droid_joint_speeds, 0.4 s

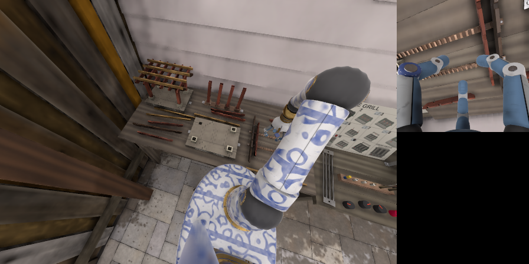R joints 10 40 -8 105 3 38 -60, 488 -139 123, -6 -5 -100, 74 67 -7, 51, tips 0 -33 147, 29 17 147, -29 17 147. Torso joints 577. Base. Camera 3 170 824, 47 14 -87, 29 -96 0

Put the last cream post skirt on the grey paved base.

[0.23, 0.19, -0.18, -0.30, 0.16, 0.18, 0.22, 0.64, 0.000, 0.000, 0.000, 0.000, 0.000, 0.000, 0.000, 0.000, 0.000, -0.004, 0.000, 0.000, 0.000]
